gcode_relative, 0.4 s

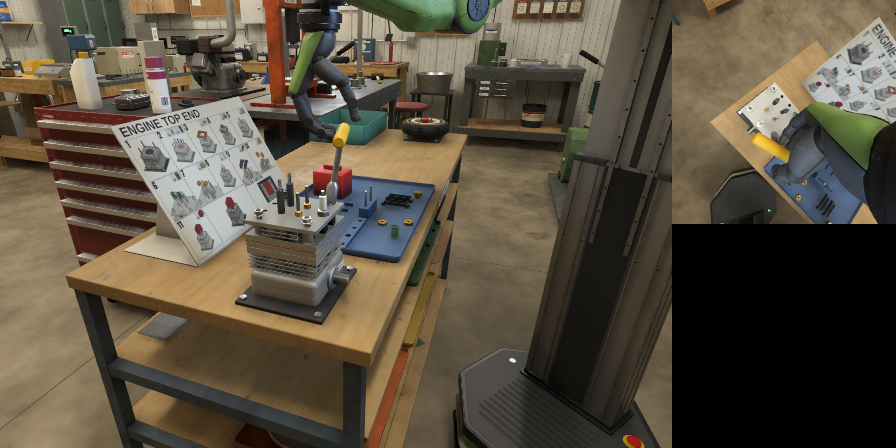R 622 -159 1108, -46 37 -81, 61 -53 -59, 33, tips 15 23 124, 21 71 126, 4 71 125, -13 71 122. Base. Camera 995 399 1240, -50 -76 -42, -84 55 -1

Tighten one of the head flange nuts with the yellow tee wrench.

G91 G1 X0.2 Y-0.1 Z-11.4 A0.1 B0.0 C0.1 S33.4
